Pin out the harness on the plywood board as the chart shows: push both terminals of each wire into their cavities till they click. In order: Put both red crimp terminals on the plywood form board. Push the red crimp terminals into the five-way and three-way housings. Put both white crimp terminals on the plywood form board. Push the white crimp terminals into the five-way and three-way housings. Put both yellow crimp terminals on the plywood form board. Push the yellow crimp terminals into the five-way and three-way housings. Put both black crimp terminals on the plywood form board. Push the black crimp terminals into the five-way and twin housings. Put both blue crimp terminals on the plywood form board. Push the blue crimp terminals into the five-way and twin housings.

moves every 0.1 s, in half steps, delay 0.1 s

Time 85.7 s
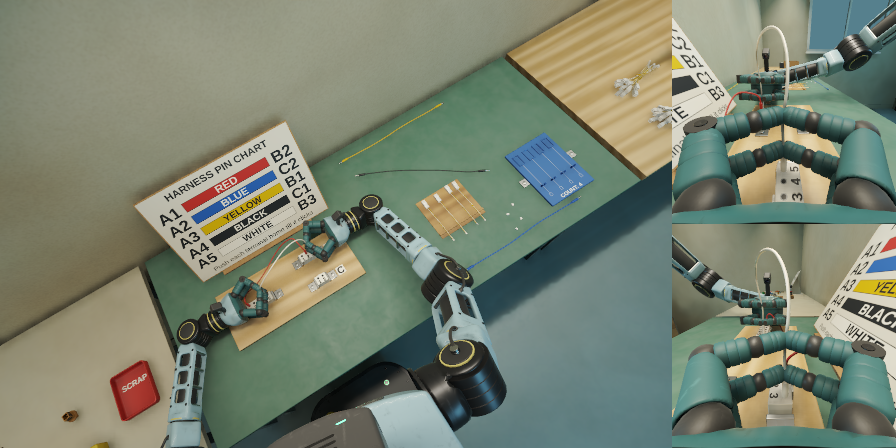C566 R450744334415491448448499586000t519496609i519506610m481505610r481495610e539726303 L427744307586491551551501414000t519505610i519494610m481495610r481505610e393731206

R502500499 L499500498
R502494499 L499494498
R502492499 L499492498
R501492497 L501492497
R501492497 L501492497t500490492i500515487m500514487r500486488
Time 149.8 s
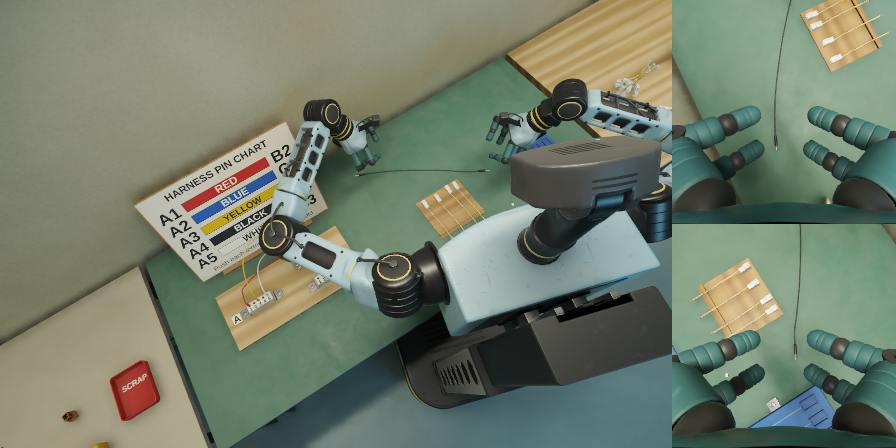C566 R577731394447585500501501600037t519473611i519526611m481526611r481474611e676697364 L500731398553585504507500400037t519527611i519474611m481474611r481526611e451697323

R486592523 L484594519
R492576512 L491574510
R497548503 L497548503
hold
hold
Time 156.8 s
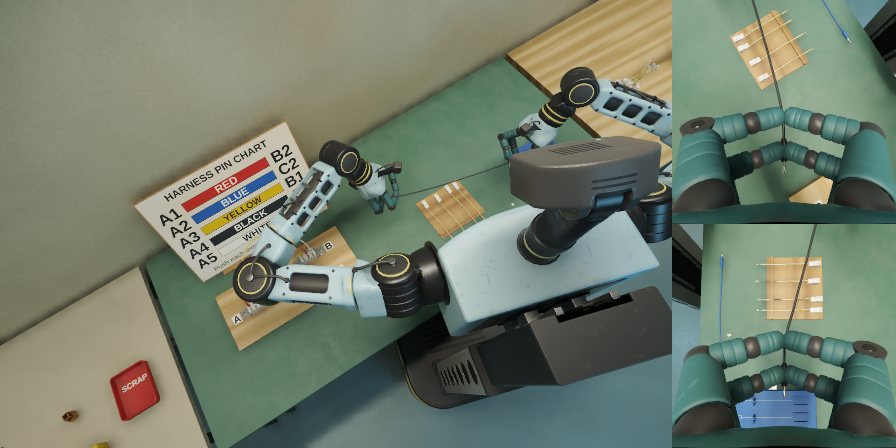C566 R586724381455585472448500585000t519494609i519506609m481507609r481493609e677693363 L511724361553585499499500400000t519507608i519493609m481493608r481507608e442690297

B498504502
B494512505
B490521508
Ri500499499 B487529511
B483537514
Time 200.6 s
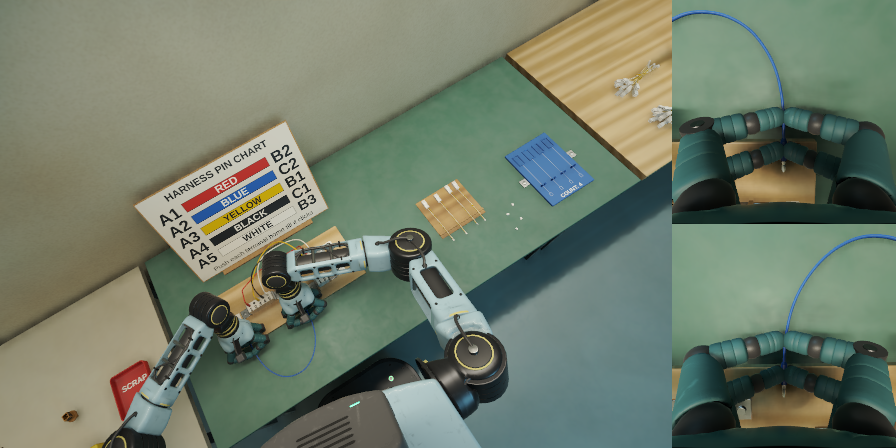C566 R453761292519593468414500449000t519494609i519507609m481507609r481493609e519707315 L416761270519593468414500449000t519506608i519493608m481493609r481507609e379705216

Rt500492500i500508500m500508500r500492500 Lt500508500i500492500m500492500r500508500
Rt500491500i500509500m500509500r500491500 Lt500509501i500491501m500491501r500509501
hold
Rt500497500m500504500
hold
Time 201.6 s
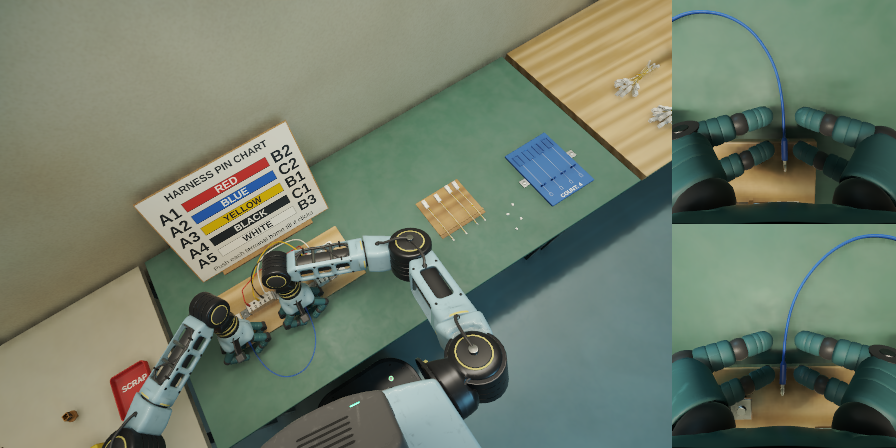C566 R453761292519593468414500449016t519484609i519516609m481517609r481484609e519707315 L416761270519593468414500449017t519516609i519483609m481484609r481516609e379705216

hold
R503500497508502503500 L503500497506498504500
R506502493514504507500 L506502493515496509500
R508506488525506514500 L509506490524494516500
R509508485534506519500 L510508487532492519500
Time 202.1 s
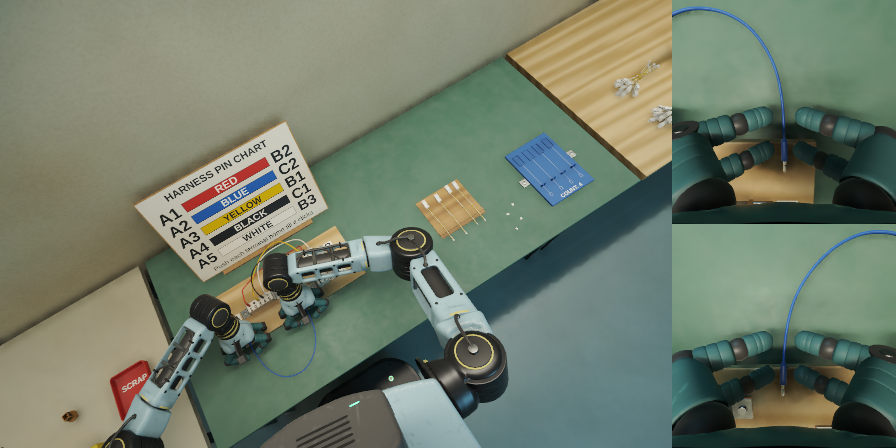C566 R453761292517594472413500450016t519484609i519516609m481517609r481484609e520707316 L416762270517594472415500448017t519516609i519483609m481484609r481516609e379705215

R509510485539508521500 L510510487536492524500
R506512489541508522500 L509512490538492525500
R505514491541510522500 L508512493540492525500
R503516492539508521500t500504500i500496500m500496500r500504500 L507514495538492524500t500496500i500504500m500504500r500496500
R504516494531506518500t500502499i500496498m500496498r500504498 L507516495531492518500t500498499i500504498m500504498r500496498
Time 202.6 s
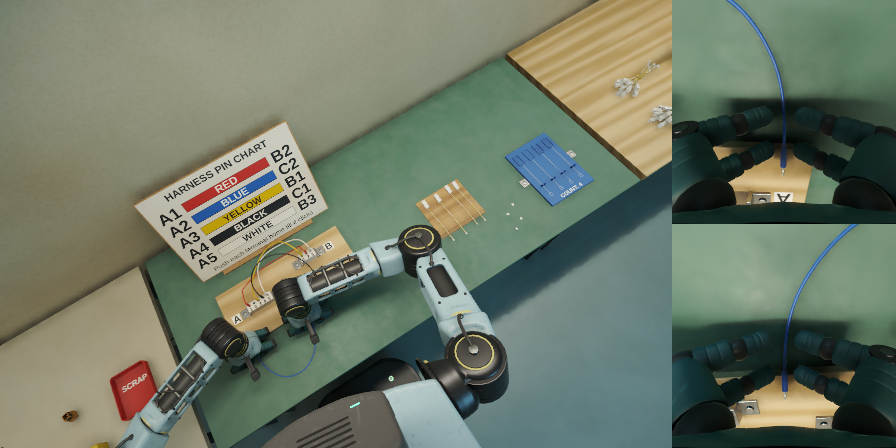C566 R454764290503600497411501455016t519484609i519516609m481517609r481484609e525708317 L417764269502600496418499443016t519516609i519483609m481484609r481516609e377704207

R502514495521504513500t500503500i500497500m500497500r500503500 L505514496521494513500t500497500i500503500m500503500r500497500
R503510497t500502499i500496498m500496498r500504498 L505512496t500497498i500504497m500505497r500495497
Rt500500501i500501501m500501501r500499501 L504506498t500500501i500500501m500500501r500500501
R503504497503500501500t500502499i500497498m500497498r500503498 L502502499503500501500t500500501i500500501m500500501r500500501
Rt500504501i500496501m500496501r500504501 Lt500496501i500504501m500504501r500496501
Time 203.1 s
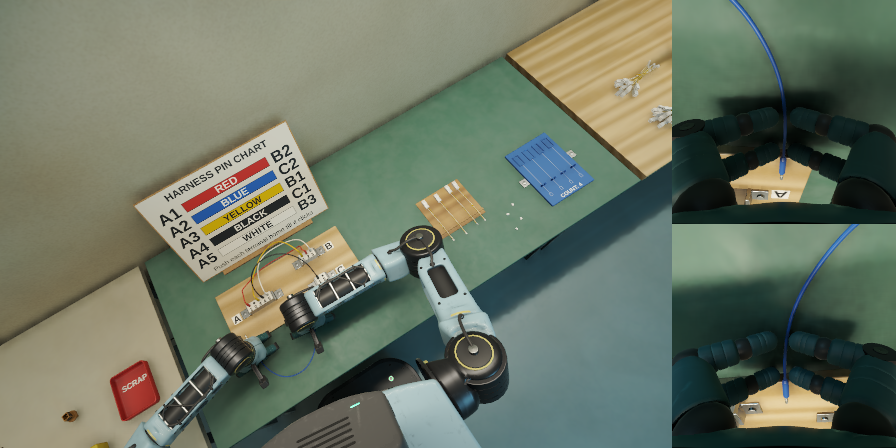C566 R454767290496600508410500457009t519487608i519512608m481512608r481488608e526709317 L418767268494600507420500440009t519513609i519488608m481488608r481512608e377705203

R501500497i500496501m500496501r500504501
Rt500504501i500497502m500497502r500503502 Lt500495500i500505500m500505500r500495500
Rt500505500i500496501m500496501r500504501 Lt500495500i500505500m500505500r500495500
Rt500505500i500495500m500495500r500505500 Lt500495500i500505500m500505500r500495500
Rt500505500i500495500m500495500r500505500 Lt500495500i500505500m500506499r500494499
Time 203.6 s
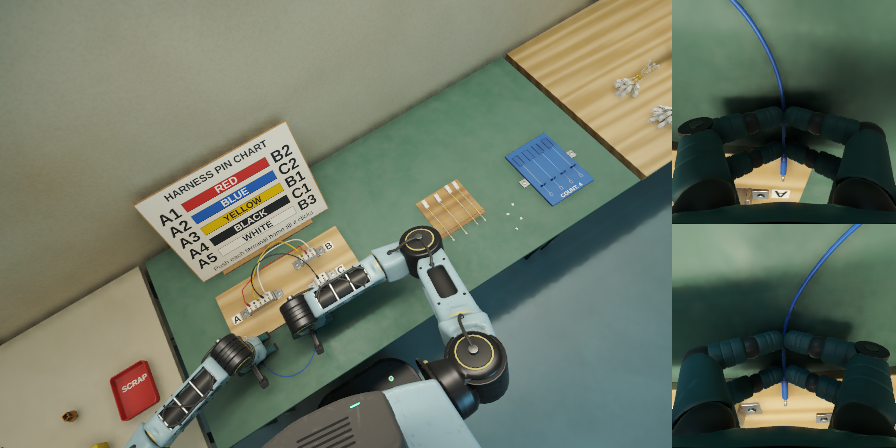C566 R454767290496600509410500457000t519493609i519507609m481508610r481492610e526709317 L418767268494600508419500441000t519507610i519492609m481492610r481508610e376705202

R502496499t500505499i500495499m500496499r500504499 L502496499t500494499i500506499m500501498r500499498
R504480498t500506499i500494499m500499498r500501498 L504480498t500498498i500502498m500503497r500497497
R507458497496502502500r500501498 L506460498498498496500t500494495i500508494m500510493r500490493
R509440496484510504500t500505495i500492494m500491494r500508494 L507442497498492484500t500491491i500514488m500515488r500485488
R509434494473516509500t500509491i500486487m500486489r500514489e532484515 L510434498495484472500t500490491i500515487m500516487r500484487
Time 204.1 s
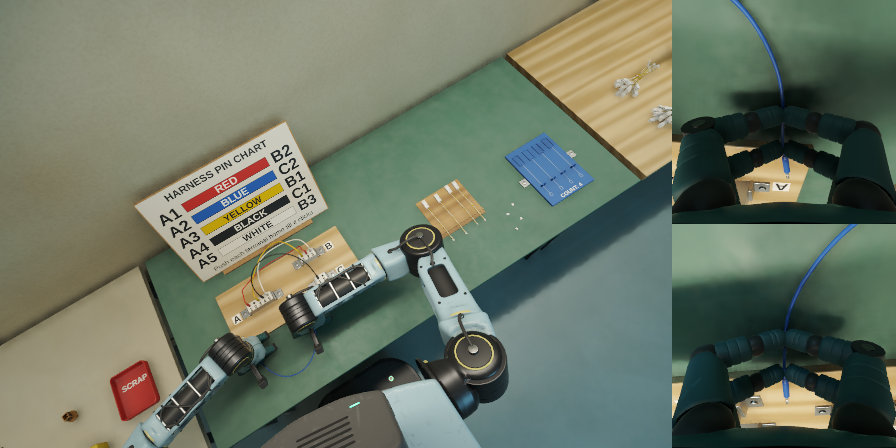C566 R454763290495600508409499457000t519496612i519507612m481508610r481493610e526708317 L418763268496600508420501440000t519505610i519493610m481493610r481507610e376704202

R509434496463522511500t500512488i500482482m500482485r500518485e545488514 L513432501493478462500t500490491i500516487m500517486r500483486e490474485
R509436496458524513500 L514434503492476458500t500490491i500516486m500516486r500484486e492478486
R511438500456526514500i500483484 L514436507490474454500e492478486
R512440502454526514500 L512438508490474454500
R514440503454526514500t500511490 L513440510490474454500
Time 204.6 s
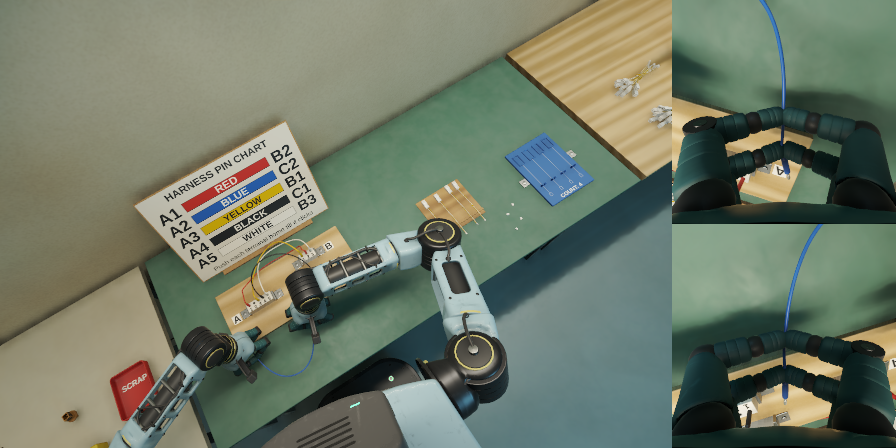C566 R456751288487598485405484473000t519496610i519506611m481505609r481495609e534706320 L421751269520598504432517429000t519504609i519494609m481495609r481505609e374700199

R515442505454526514500 L512442513490474454500
R516446507456526514500 L512444514490474454500
R516448508456526514500 L510448515490474454500
R515452511454526514500 L509450516492474454500
R518454512454526514500 L508454519492474454500
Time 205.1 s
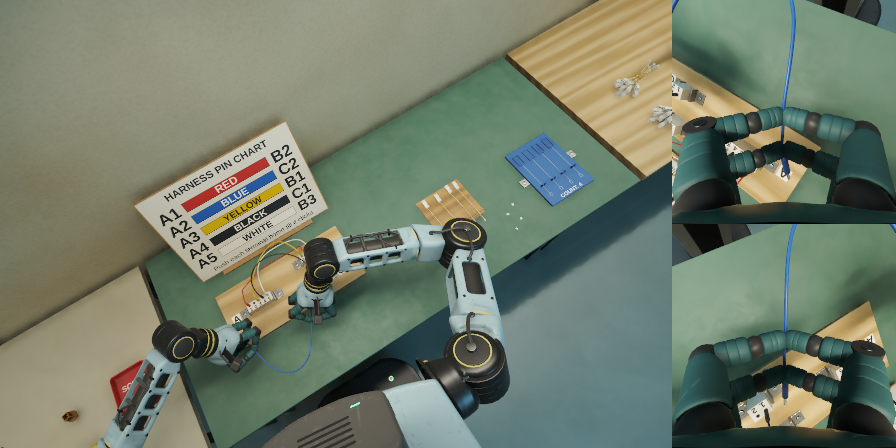C566 R458740289474588460405470497000t519496610i519506611m481505609r481495609e546706320 L423740271547588504452529417000t519504609i519494609m481495609r481505609e374698197

R517456515454526514500 L508456519492474454500
R518460517454526514500 L508458520490474454500
R518464518454526514500 L506462521490474454500
R519466520456526514500 L505466522492474454500
R519470520456526514500 L503470523492474454500
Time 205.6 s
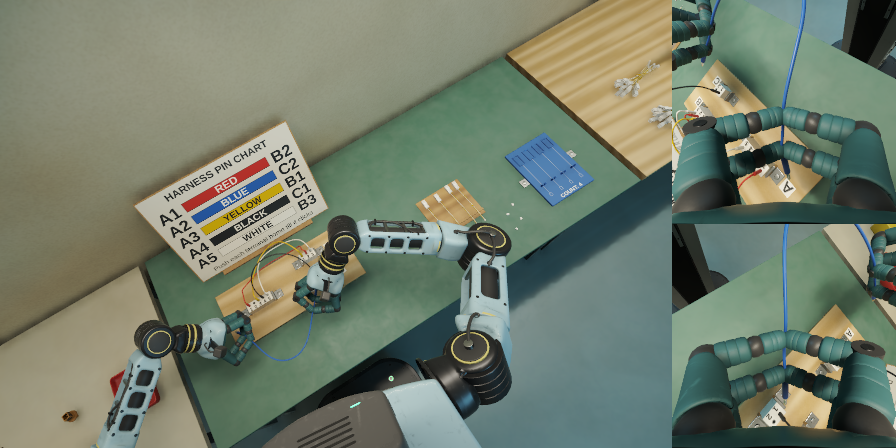C566 R461731292458570442409465524000t519496610i519506611m481505609r481495609e558708317 L425731275571570509478535409000t519504609i519494609m481495609r481505609e374699195

R517474521456526514500 L503472523492474454500
R516478524454526514500 L501476523492474454500
R517482526454526514500 L501480523490474454500
R517486526454526514500 L500484526490474454500t500491493i500514488m500514488r500486488
R515490526454526514500 L499488524490474454500t500490491i500515486m500515486r500485486
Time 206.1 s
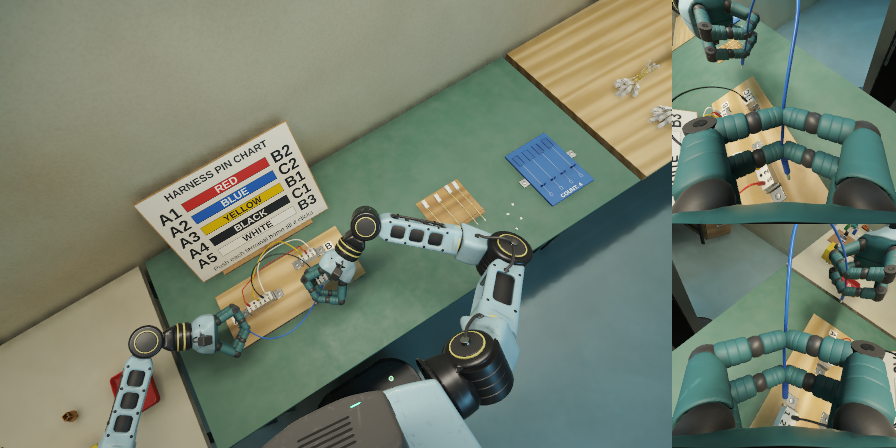C566 R464726296442547433419468549000t519496610i519506611m481505609r481495609e568709312 L426726280586546519504532405000t519504609i519494609m481495609r481505609e375702193

R515494526456526514500 L497492525492474454500t500491493i500514488m500514488r500486488
R513496527456526514500 L495496526492474454500t500490492i500515487m500515487r500485487
R513502527456526514500 L493502526492474454500t500491493i500513489m500514489r500486489
R511506528455526516500e525516470 L493506525491474456500t500492494i500512490m500512490r500488490
R509512527455526516500 L491510525491474456500t500491493i500513489m500514489r500486489e524546490
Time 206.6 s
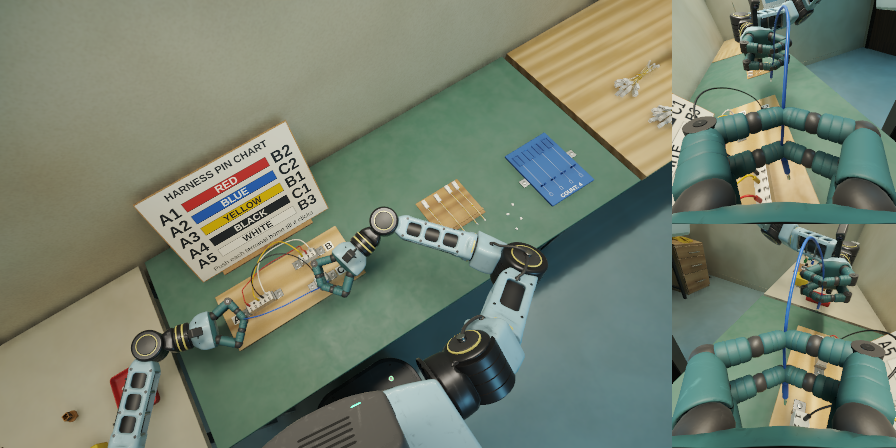C566 R466724302427521435431479570000t519496610i519506611m481505609r481495609e575712307 L425724286592520533529521406000t519504609i519494609m481495609r481505610e377707192

R507516527457526516500e514532464 L490514523491474456500t500490492i500515487m500515487r500485487e532560489
R505522528456526514500t500510491i500484486m500486488r500514488e505552455 L490522523492472454500m500515486r500484486e543574489
R503528529458526513500i500484485m500485487e495566446 L488528524491474456500e551578492
R498538527469520508500t500511490i500483484m500484486r500515487e482566451 L488538524493480468500e551572503
R495544524481512506500e472558462 L488544522e545560516
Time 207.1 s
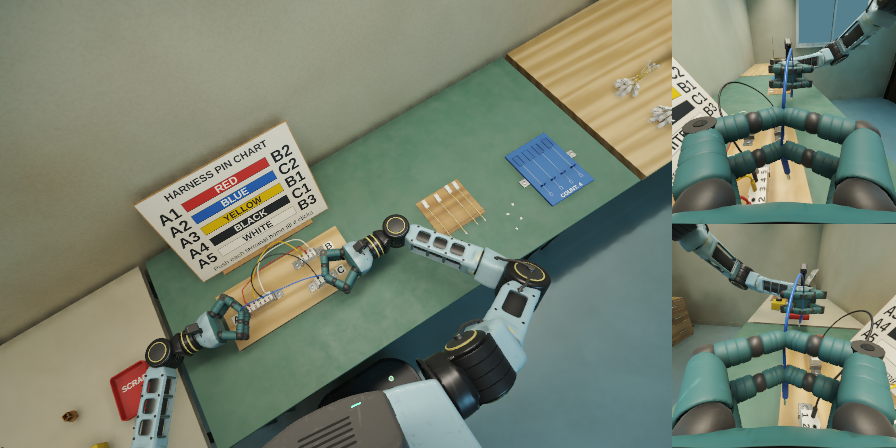C566 R466727308416496446446496584000t519496610i519506611m481505609r481495609e578719299 L423727291588496548548504412000t519504609i519494609m481495609r481505610e383718190

R496536517e473540476 L492536516499494492500
Rt500509492i500486488m500488490r500512490 Lt500491493i500514488m500514488r500486488
Rt500506495i500490492m500492494r500508494 Lt500493495i500510492m500511492r500489492
Lt500495496i500508494m500508494r500492494
hold
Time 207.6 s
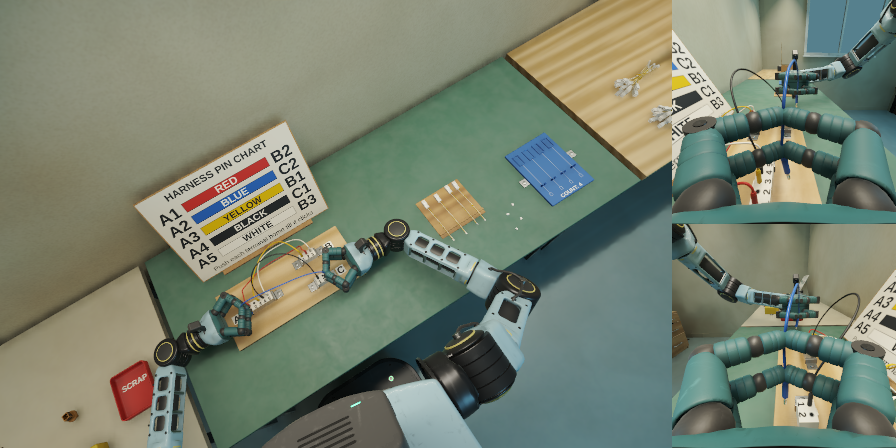C566 R466732311414491449449500586000t519496610i519507611m481506610r481495609e574726294 L421732294586491551551500414000t519504609i519494609m481495610r481505610e389725192

hold
R495500504 L498500505
R491502510 L495502513
R485504517 L489504522
R482506520 L485508528
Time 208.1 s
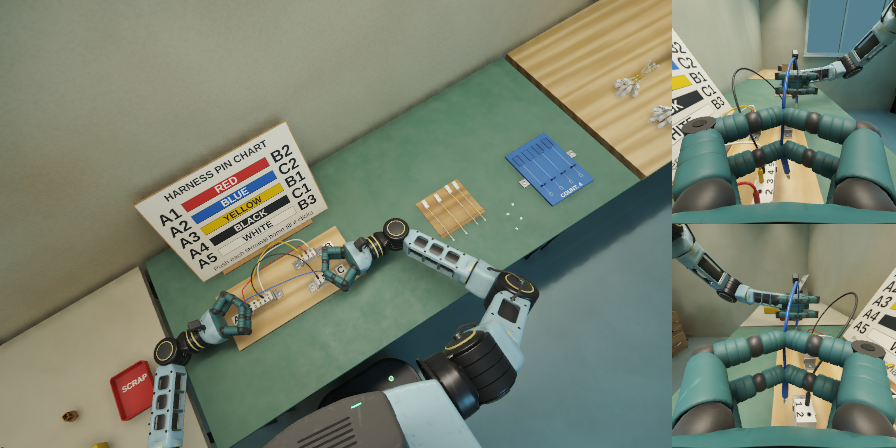C566 R465733312414491449449500586000t519495610i519507611m481506610r481495609e573727294 L421733295586491551551500414000t519505609i519494609m481494610r481506610e389726193

R479510524 L485510532503498501500
R479514524502500499500 L485514532
R480522521 L490522528
R486528514 L491528521503498503500
R490528506 L496528512
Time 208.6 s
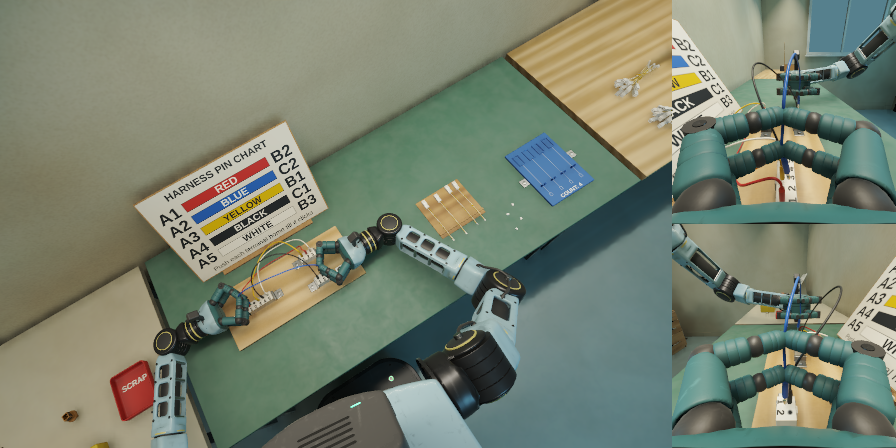C566 R461735316415491449448500586000t519495610i519507611m481506610r481495609e567728296 L418735301585491551551501414000t519505609i519494609m481494610r481505610e390727200

R494524502 L499524507
R497518497 L503518503
R497514497 L504514500
R496512495 L506512500
R496510495 L506510500
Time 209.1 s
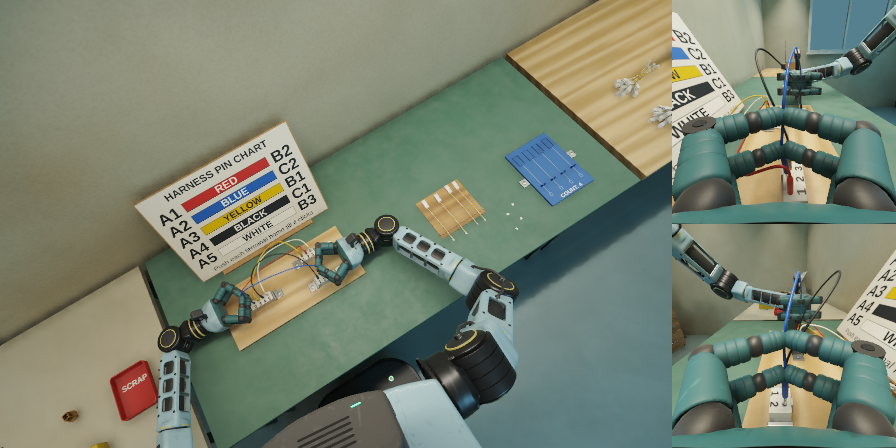C566 R460740317415492449449500586000t519495610i519507611m481506610r481495609e564730296 L418740303585491551552503415000t519505609i519494609m481494610r481505610e392728203

R498508496
L505504496
R502504499 L504504494
R503504501m500490493 L505504491
R503504501t500508494i500488490m500489491r500510492 L504504494t500494495i500510492m500510492r500490492
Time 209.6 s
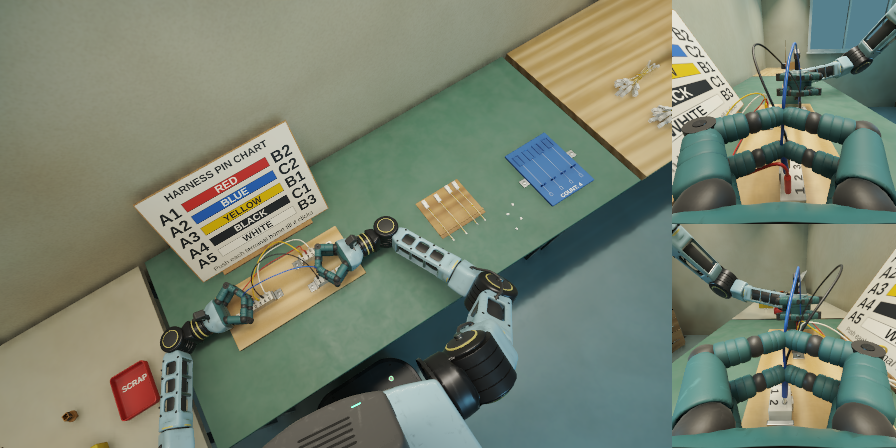C566 R459741316414492449449500586000t519495610i519507611m481506610r481495610e564731296 L419741303585491552552503415000t519505609i519494609m481494610r481505610e393729203

Rt500509493i500487489m500488490r500512491 Lt500493495i500511492m500511491r500489491
R502504499t500510492i500485487m500486488r500513489 L501504497t500492494i500513490m500513490r500487490
Rt500510491i500484486m500485487r500514488 Lt500491493i500514489m500514488r500486488
Rt500511490i500483484m500484485r500515486 Lt500490492i500515487m500515486r500485486
Lm500516486
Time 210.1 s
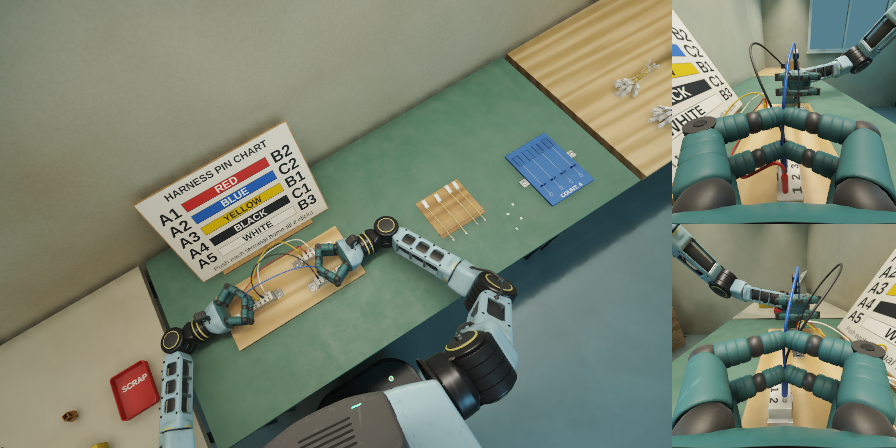C566 R459741317415492449449500586000t519496610i519506611m481506610r481495609e564731296 L419741302585491551552503415000t519504609i519494609m481495610r481505610e393729202

hold
hold
R500504500m500484486 L499506498
R502506499 L499508498
R502510499 L501512497
R502514499 L502514499
